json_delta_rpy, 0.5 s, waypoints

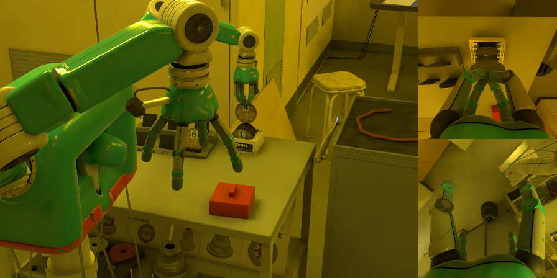R 418 -311 1355, 0 0 -100, -1 100 0, 126, tips 0 -73 123, 72 0 123, 0 72 123, -72 0 123. L 289 727 1042, 1 -1 -100, 77 64 0, 1, tips 0 7 122, 6 0 123, 0 -7 123, -7 0 123. Base. Camera 664 -1104 1777, -24 87 -42, 97 26 -1

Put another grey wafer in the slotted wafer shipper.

{"right": {"position": {"x": -0.2, "y": 0.0, "z": 0.0}, "thumb": {"thumb_x": 0.0, "thumb_y": 0.1, "thumb_z": 0.0}, "index": {"index_x": -0.1, "index_y": 0.0, "index_z": 0.0}, "middle": {"middle_x": 0.0, "middle_y": -0.1, "middle_z": 0.0}, "ring": {"ring_x": 0.1, "ring_y": 0.0, "ring_z": 0.0}}, "left": {"position": {"x": -0.3, "y": 0.9, "z": -19.1}, "rotation": {"roll": 0.3, "pitch": -0.1, "yaw": -0.5}, "thumb": {"thumb_x": 0.0, "thumb_y": -9.4, "thumb_z": -5.4}, "index": {"index_x": -17.3, "index_y": 0.0, "index_z": -10.2}, "middle": {"middle_x": 1.0, "middle_y": 16.0, "middle_z": -9.0}, "ring": {"ring_x": 14.9, "ring_y": 0.0, "ring_z": -9.1}}, "base": {"forward": 0.1, "left": 0.0, "turn_left": 0.0}}
